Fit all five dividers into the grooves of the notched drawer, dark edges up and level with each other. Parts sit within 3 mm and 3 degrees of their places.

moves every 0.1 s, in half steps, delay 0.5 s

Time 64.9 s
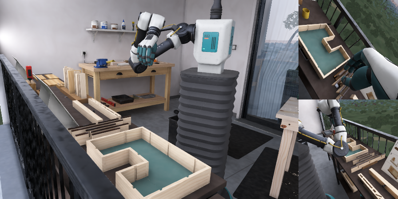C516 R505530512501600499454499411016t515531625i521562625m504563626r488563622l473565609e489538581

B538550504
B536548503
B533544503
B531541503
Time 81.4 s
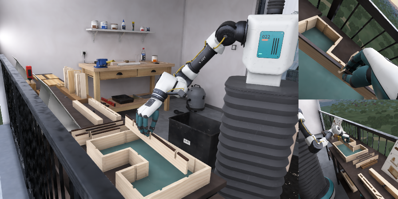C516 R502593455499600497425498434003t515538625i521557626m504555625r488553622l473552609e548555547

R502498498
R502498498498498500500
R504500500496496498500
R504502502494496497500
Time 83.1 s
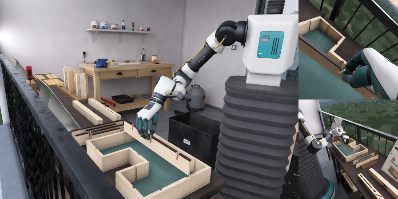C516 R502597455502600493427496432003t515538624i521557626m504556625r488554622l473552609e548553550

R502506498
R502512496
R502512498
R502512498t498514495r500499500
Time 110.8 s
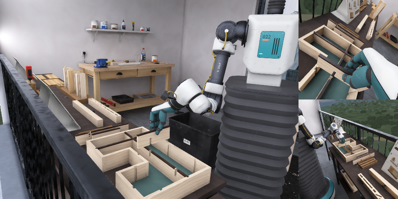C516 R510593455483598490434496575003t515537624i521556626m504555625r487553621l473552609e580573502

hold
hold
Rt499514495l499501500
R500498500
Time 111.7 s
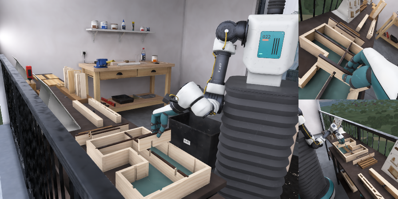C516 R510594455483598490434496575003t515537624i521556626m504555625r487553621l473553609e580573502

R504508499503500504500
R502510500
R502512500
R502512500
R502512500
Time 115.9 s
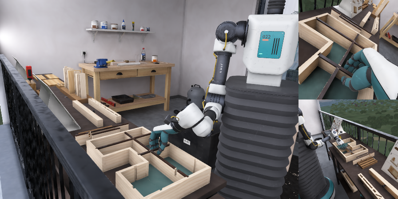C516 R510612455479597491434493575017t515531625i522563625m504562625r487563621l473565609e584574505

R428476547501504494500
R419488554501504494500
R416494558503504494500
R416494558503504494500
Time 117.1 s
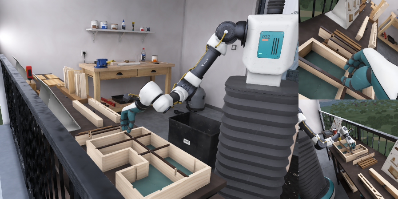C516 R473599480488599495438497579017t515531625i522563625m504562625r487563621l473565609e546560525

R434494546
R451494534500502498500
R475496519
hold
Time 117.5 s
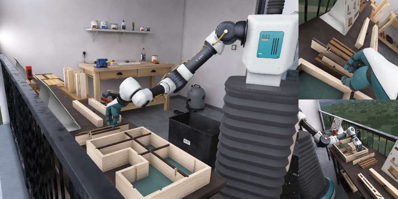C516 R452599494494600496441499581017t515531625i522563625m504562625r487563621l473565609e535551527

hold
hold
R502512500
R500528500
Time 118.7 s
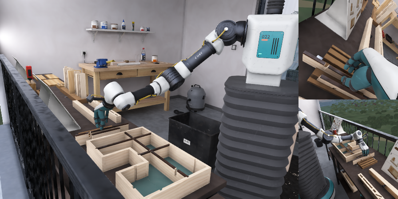C516 R443609500496600497442500581017t515531625i522563625m504562625r487563621l473565609e532549518

R504496500
Rt500506500i499496500m500495500r500496500l500496501
hold
Rt500506500i500495500m500495500r500496500l500495500
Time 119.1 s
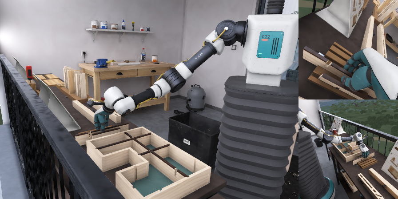C516 R442613500496600497442500581017t515531624i522563625m504562625r487563621l473565609e532550516

Rt500505500i500495500m500495500r500495500l500494500
Rt500500499i500495500m500495500l500494500
Rt500500499i500495500m500500499r500495500l500495500
Rt500506499i500499500m500499499r500494500l500495500
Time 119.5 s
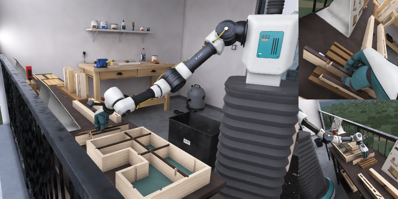C516 R443613500496600497442500581008t515536625i521560625m504558625r487560621l473562610e533550516

Rt501513497i500498499m500498499
Rt501518495i500496498m500496499r501498499
Rt502518493i500494497m500496498r501496498
Rt502518494
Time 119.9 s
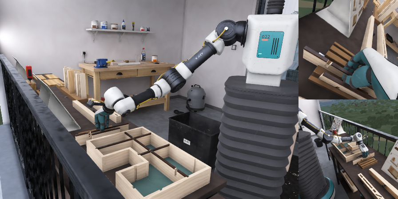C516 R443613500496600497442500581006t515534625i521555626m504555626r487555622l472555609e533550516

Rt501517494i499495498r501496498l501498499
hold
hold
Rr500497499
hold
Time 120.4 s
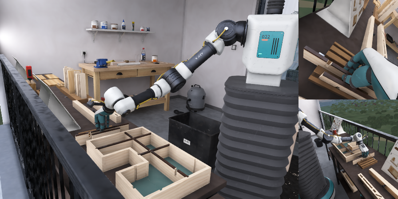C516 R443613500496600497441500581003t515536625i521555625m504555625r487554622l472553610e533550516

R504494502
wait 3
R502482500
R504470500r501496498
R504450500
R504434500
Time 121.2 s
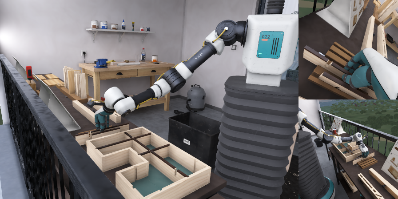C516 R443613500496600496442500581003t515536625i521555625m504555625r487554622l472554610e533550516

R504418499
R509416493t500515495i500492497r500499500
R531438466
R554464436502498500500
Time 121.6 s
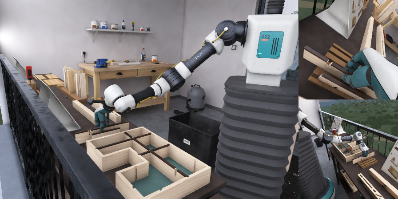C516 R443607500496600497442500581003t515537625i521556625m504555625r487553622l473553609e532549520

R567486418502496500500m500495498r501497499
R569494412
R571498412500498500500
R569498414500496500500
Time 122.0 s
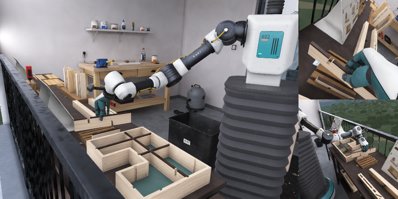C516 R447591495495600497442500581003t516538625i521557625m504555625r487553622l473552609e529545526

R571498414
R569496416500498500500
R569496416500498500500
R571498414500496500500
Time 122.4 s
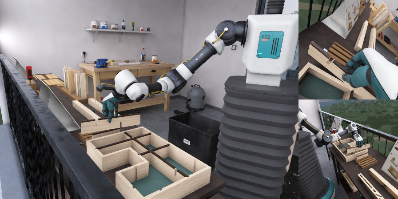C516 R461591477494600497440499580003t516538625i521557625m503555625r488552622l473552609e536553516

R571498414
R571496414500496502500
R569496416
R569498416500498500500
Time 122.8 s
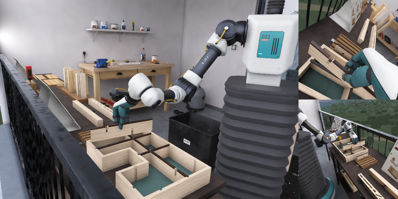C516 R476591459495600497438499579003t516538625i521557625m503555625r488552622l473552609e547560500

R571498416500498500500
R571496418500496502500t499514495m501496498
R571496416
R569498418500498500500
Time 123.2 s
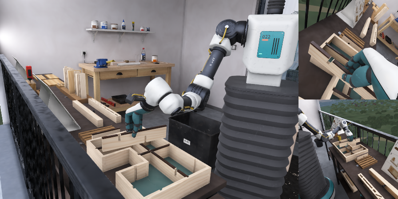C516 R491591440494600497437498577003t516538625i521557625m503555625r488552622l473552609e559561484

R564502425500498500500
R552508438
R531512464498498500500
R514512488
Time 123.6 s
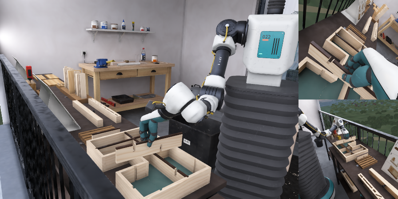C516 R504591425493600498435497576003t516538625i521557625m504555625r488552622l473552609e571558470

R504506502
R502500502
hold
hold
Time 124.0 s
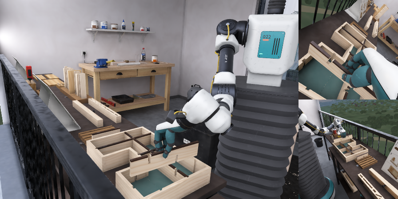C516 R515593411493600498434497575003t516538625i521557625m504555625r488552622l473552609e577553461

R502498500502496500500
R502500498502494500500
R504500499502492498500
R504500500500492498500
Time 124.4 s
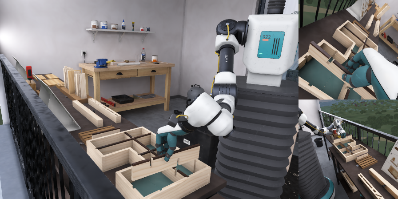C516 R515594411493600497434498575003t516538625i521557625m504555625r488552622l473552609e577553462

R502500500500496498500
R502502500t498514495
R502504500
R502506500
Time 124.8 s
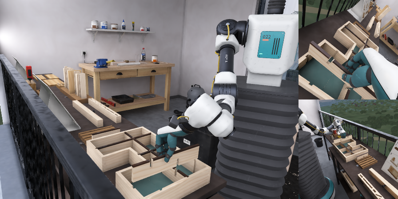C516 R515595411494600498431497572003t516538625i521557625m504555625r488552622l473552609e578553462

hold
R504498502
hold
hold
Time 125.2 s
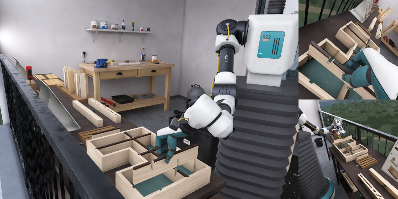C516 R515596411495600498430498571003t516538625i521557625m504555625r488552622l473552609e578553462

R502500500
R502502500
R502504502
R502506502
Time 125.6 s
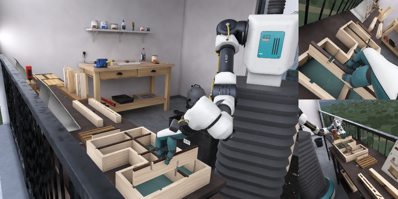C516 R515597411495600498430498571003t516538625i521557625m504555625r488552622l473552609e578553462

R504508502
R504508500
hold
R502498500
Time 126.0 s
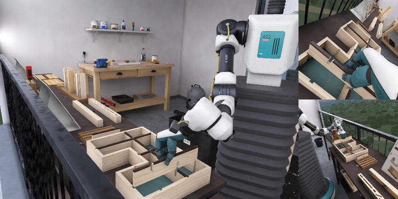C516 R515598411495600498430498571003t516538625i521557625m504555625r488552622l473552609e578553462

hold
hold
R502498502498500500500
R502502502
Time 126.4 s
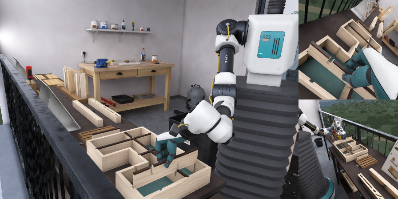C516 R515600411495600498430498571003t516538625i521557625m504555625r488552622l473552609e578554462

R502508502
R502512500
R502516500
R502520500
R502526500
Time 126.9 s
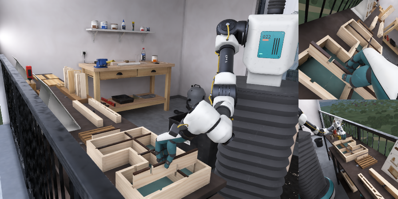C516 R515601411495600497430498571003t516538625i521557625m504555625r488552622l473552609e578554463

R502526500
R504524502
R504522502t497514495r500498499
R504516502
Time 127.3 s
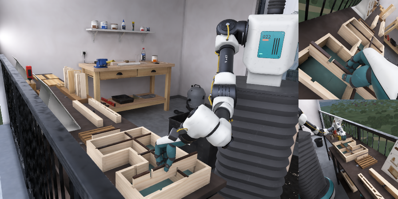C516 R515606411495600498430498571003t516538625i521557625m504555625r488552622l473552609e577554463

R502510500
R502504500
hold
hold
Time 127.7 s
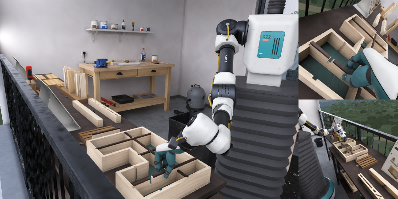C516 R515611411495600498430498571003t516538625i521557625m504555625r488552622l473552609e577554462

hold
hold
R502498500
hold
hold
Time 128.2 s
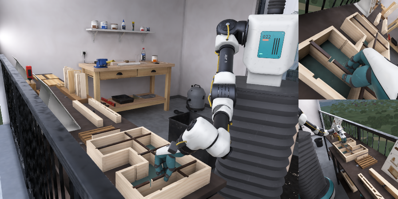C516 R515613411495600497430498571003t515538625i521557625m504555625r488552621l473552609e577553462

Rt498507498i500496499m500498499r500499500
Rt501500500i500499500m500499500r500499500
Rt500498500i500502500m500502500r500502500l500502500
R502500500t500496500i500504500m500504500r500505500l500505500
Rt499494500i500507500m500508500r500509500l500511500
Rt499495499m500506500r500509500l500508500
Ri500501499l500508500
Rt500500499i500499500
R502490502l499503500
R502480502
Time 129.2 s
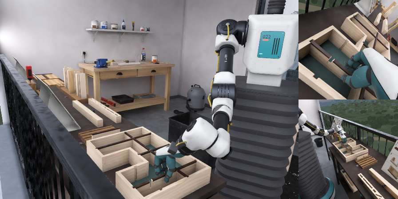C516 R515614411495600498430498571015t515532625i521563626m504561625r487559622l473560609e576553462

R502464500
R504444500
R492438515500502500500
R472448543
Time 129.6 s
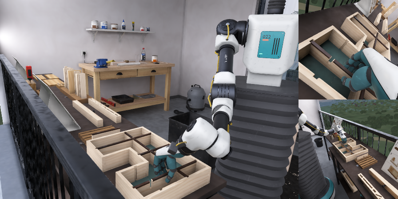C516 R515613411495600497430499571017t515531624i521563626m504563625r487563622l473565609e577553462

R455466569500504498500
R445484582500504498500
R441494585502504498500
R443496586502504498500
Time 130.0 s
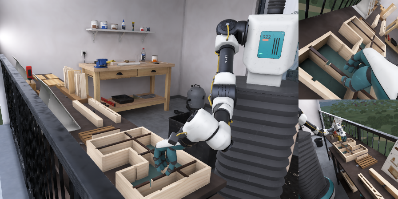C516 R514603412495600497430499572017t515531624i521563626m504563625r487563622l472566609e577554463

R443494586502506500500
R443494588500506500500
R441494587500504498500
R441494587502504498500
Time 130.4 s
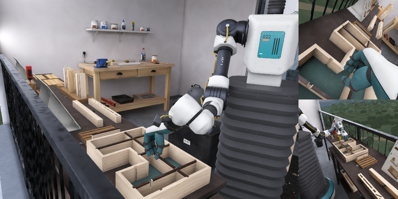C516 R502599428496600498432499573017t515531624i521563626m504563625r487563622l472566609e570560474

R440496589502504500500
R443496588500504500500
R441494587500506498500
R441494587
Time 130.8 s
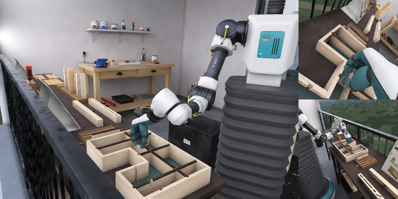C516 R489599446497600498435500576017t515531624i521563626m504563625r487563622l472566609e559563489

R443494588502504498500
R443494588502504500500
R441494587500506500500
R441496585500506500500
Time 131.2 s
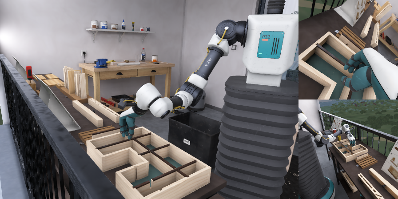C516 R476599465498600499437500578017t515531624i521563626m504563625r487563622l472566609e548561504

R448494578
R460494562502502498500
R475494539
R490496517500502500500
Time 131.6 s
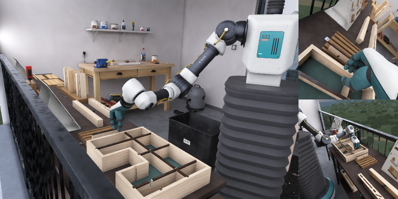C516 R463599484499600499440500580017t515531624i521563626m504563625r487563622l472566609e538555519

hold
hold
R502496500
R502504500
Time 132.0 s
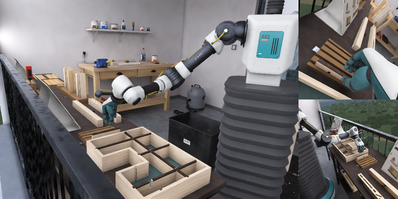C516 R453598497501600500442500581017t515531624i521563626m504563625r487563622l472566609e532549527

R502520500
R502534500
R502542500
R502540500
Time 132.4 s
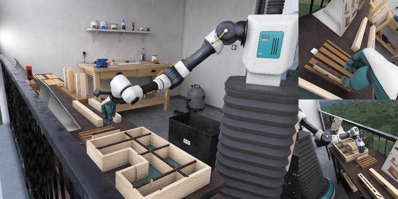C516 R453599498500600500442500581017t515531624i521563626m504563625r487563622l472566609e532548527

R502532498
R502522498
R504516500
R502508500
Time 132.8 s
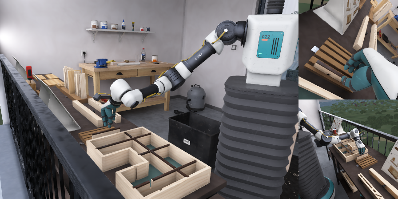C516 R452605498501600500442501582017t515531624i521563626m504563625r487563622l472566609e534551524

R502502500
hold
hold
Rt500503501i500494500m500495500r500495500l500495500
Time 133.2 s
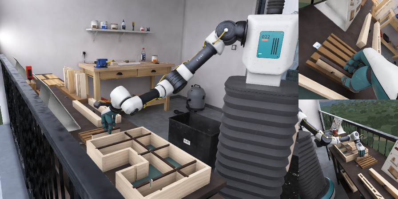C516 R453612498500600500442500581017t515531624i521563626m504563625r487563622l472566609e536553521

hold
Rt500504500i500493499m500495500r500495500l500495500
Rt500506500i500493500m500495500r500495500l500495500
Rm500495500r500495500l500495500
Rt500500499i500500499m500495500r500495500l500495500
Rt500505498i499495498m500499499r500493500l500493500
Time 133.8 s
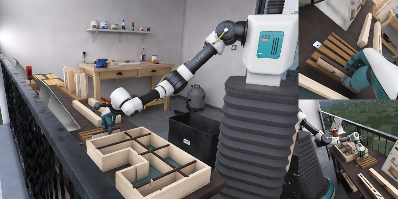C516 R452612498500600500442500581011t515533625i521558626m504559625r487560622l472562609e536553521

Rt501512496i499493498
Rt502518494i499491497m500499498r500498499
Rt502519494m500497499r501496498
hold
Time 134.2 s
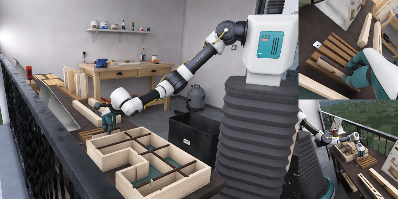C516 R452612498500600500442500581005t515534625i522554626m504554626r487554622l472556609e536553521

Rt501517494r501496498
hold
hold
R504486500
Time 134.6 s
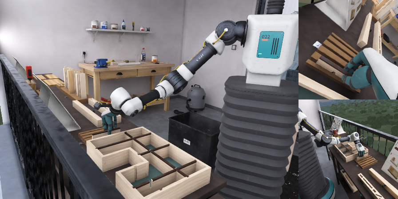C516 R452612498500600500442500581003t515535625i521553626m504554625r487553623l472551609e536553521

R504472500
R502452498
R502434498
R502418498
R504414497500498500500
R513436479500488500500
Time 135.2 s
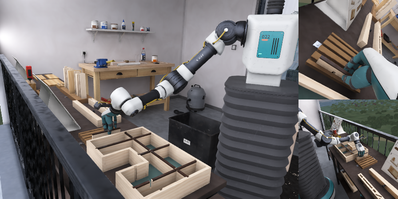C516 R453611498500600500442500581003t515535625i521553626m504554625r487553622l472551609e536552522

R523466459500478500500
R536486436502466500500
R542494421500458500500
R548496407500452500500
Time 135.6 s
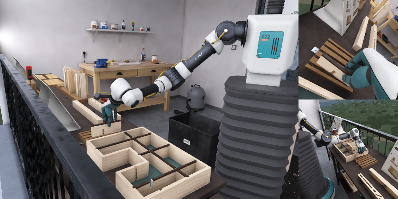C516 R453597497500600500442500581003t516536624i521554626m504554625r487552622l472550609e531547529

R550496404500450502500
R553498402500448502500t500515495m501498498r500498499
R552498404500448500500
R551496402498448500500
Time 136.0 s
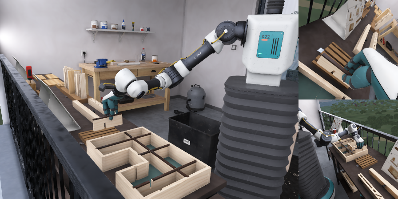C516 R458591487500600500427500569003t516536624i521554626m504554625r487552622l472550609e535551528

R551498402498446502500
R550496404498448502500
R554498404498448500500
R552496404498448500500
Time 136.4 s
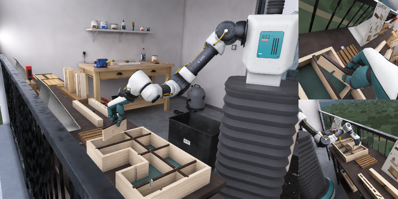C516 R469591467499600500407499537003t516536624i521554626m504554624r487552622l472550609e543559519

R553498402498446502500
R551496402498446502500
R550498406500448500500
R547496411498452500500
